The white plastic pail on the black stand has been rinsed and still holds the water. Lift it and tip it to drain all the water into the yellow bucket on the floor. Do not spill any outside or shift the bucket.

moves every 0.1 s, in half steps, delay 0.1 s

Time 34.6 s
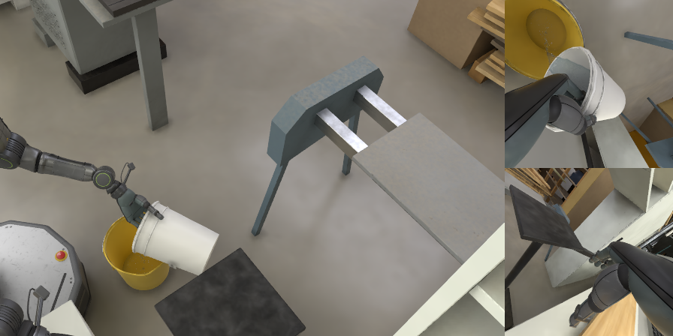C555 R444769308531593478593466486114t518487647i525624648m505625649r485625645l467623622e362792286 L437910476586496449497400502000t518453647i526438649m506438649r485439644l467428629e311854505

L477488510488500480500
L474490511490500481500
L474490511490500481500
L476490512490500481500
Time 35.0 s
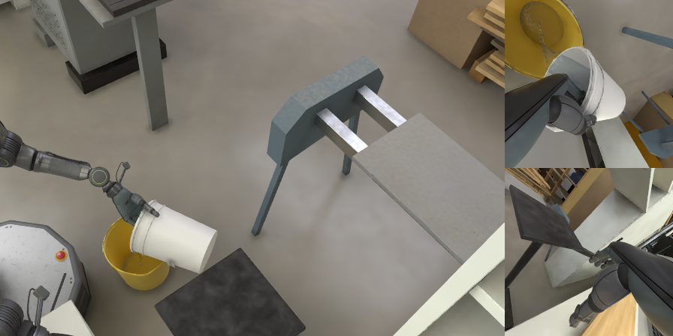C555 R444769308531593478593466486114t518487647i525624648m505625649r485625645l467623622e362792286 L434909478585488449489401507000t518453647i526438649m506438649r485439644l467428629e307854507

L476490512490500481500
L476492512488500482500
L475492509488502482500
L472492511488502480500
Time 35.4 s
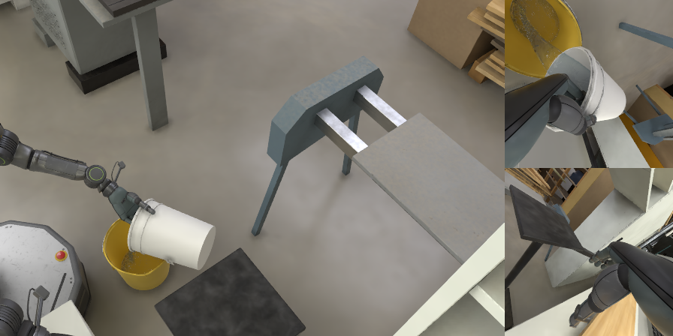C555 R444769308531593478593466486114t518487647i525624648m505625649r485625645l467623622e362792286 L430908480584479450482402511000t518454647i526438649m506438649r485439644l467428629e304853508

L467494513487500478500
L464494516485500477500
L460498519484500474500
L460498521485500473500
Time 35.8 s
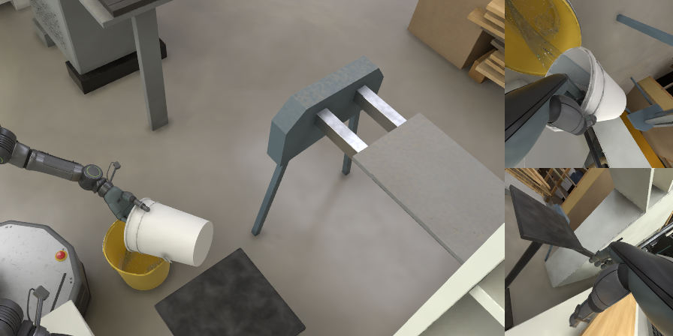C555 R444769308531593478593466486114t518487647i525624648m505625649r485625645l467623622e362792286 L425907481581467451472405517000t518454647i526438649m506438649r485439644l467428629e302853509

L464500520486500475500
L469498518489498479500
L480498512
hold
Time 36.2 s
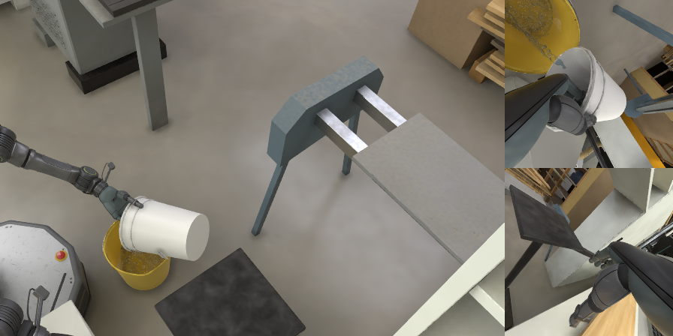C555 R444769308531593478593466486114t518487647i525624648m505625649r485625645l467623622e362792286 L420907484577455454462411523000t518454647i526438649m506439649r485440644l467428629e302853510

L497498503496500494500
hold
hold
hold
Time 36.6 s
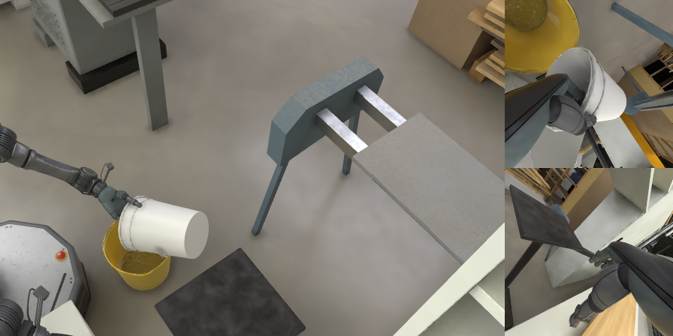C555 R444769308531593478593466486114t518487647i525624648m505625649r485625645l467623622e362792286 L419907485576453455460412524000t518454647i526438649m506439649r485440644l467428629e302853510

hold
L498496499
hold
hold
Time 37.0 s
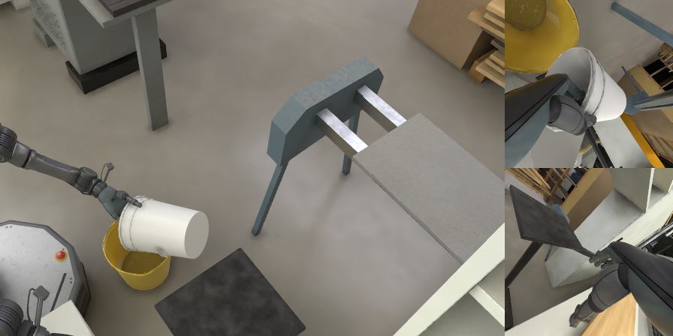C555 R444769308531593478593466486114t518487647i525624648m505625649r485625645l467623622e362792286 L419907485576453454460412524000t518454647i526438649m506439649r485440644l467428629e303853510

hold
hold
hold
hold
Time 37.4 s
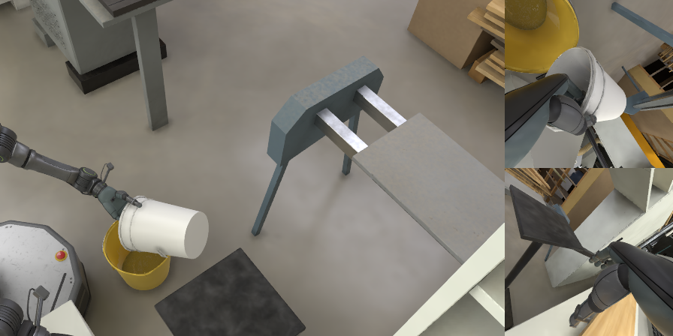C555 R444769308531593478593466486114t518487647i525624648m505625649r485625645l467623622e362792286 L419907485576453454460412524000t518454647i526438649m506439649r485440644l467428629e302853510

hold
hold
Lt500473489i497520491m500510495
hold
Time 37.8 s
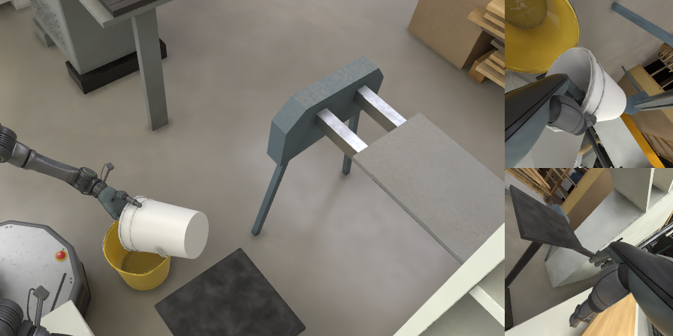C555 R444769308531593478593466486114t518487647i525624648m505625649r485625645l467623622e362792286 L419907485576453454460412524000t518454647i526438649m506439649r485440644l467428629e302853510

hold
hold
hold
hold
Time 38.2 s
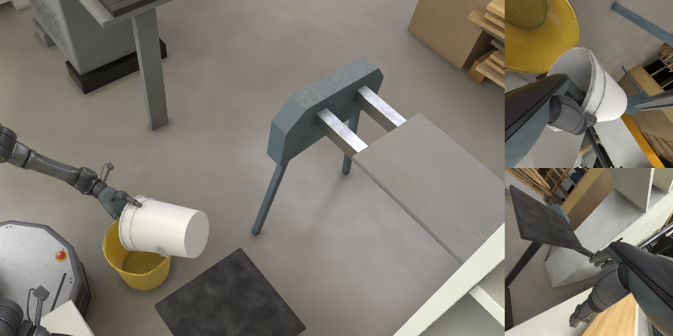C555 R444769308531593478593466486114t518487647i525624648m505625649r485625645l467623622e362792286 L419907485576453455460412524000t518454647i527439649m506439649r485439644l467428629e302853510

hold
hold
hold
hold
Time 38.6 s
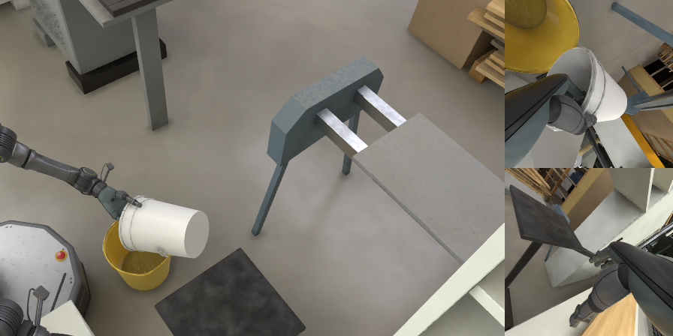C555 R444769308531593478593466486114t518487647i525624648m505625649r485625645l467623622e362792286 L419907485576453455460412524000t518454647i527439649m506439649r485439644l467428629e302853510

hold
hold
hold
hold
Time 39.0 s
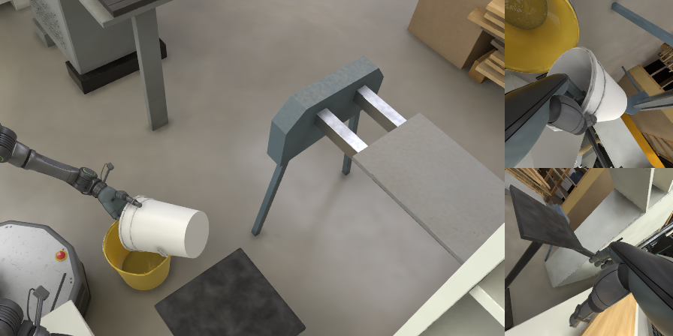C555 R444769308531593478593466486114t518487647i525624648m505625649r485625645l467623622e362792286 L419907485576453455460412524000t518454647i527439649m506439649r485439644l467428629e302853510

hold
hold
hold
Lt501472488m500509496r501503499
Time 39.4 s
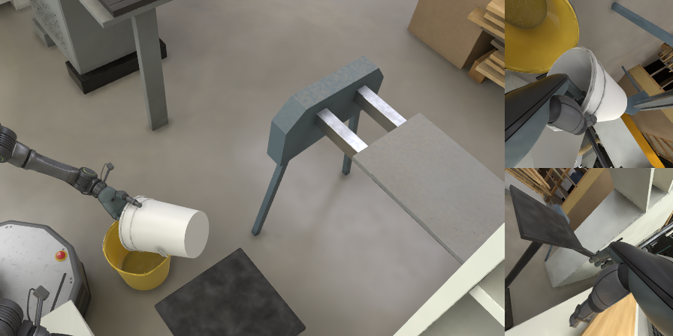C555 R444769308531593478593466486114t518487647i525624648m505625649r485625645l467623622e362792286 L419907485576453454460412524000t518454647i527439649m506439649r485439644l467428629e302853510

hold
hold
hold
hold
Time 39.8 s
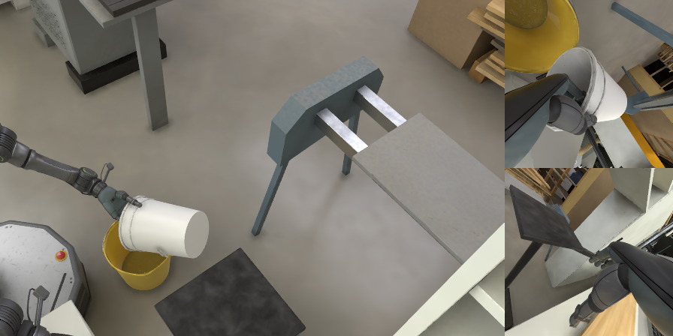C555 R444769308531593478593466486114t518487647i525624648m505625649r485625645l467623622e362792286 L419907485576453455460412524000t519454647i527439649m505439649r486440644l467428629e302853510

hold
hold
hold
hold
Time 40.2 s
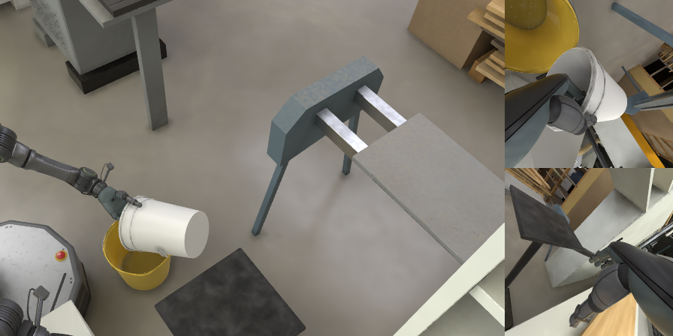C555 R444769308531593478593466486114t518487647i525624648m505625649r485625645l467623622e362792286 L419907485576453454460412524000t519454647i527439649m505439649r486440644l467428629e302853510

hold
hold
Li496520490
hold
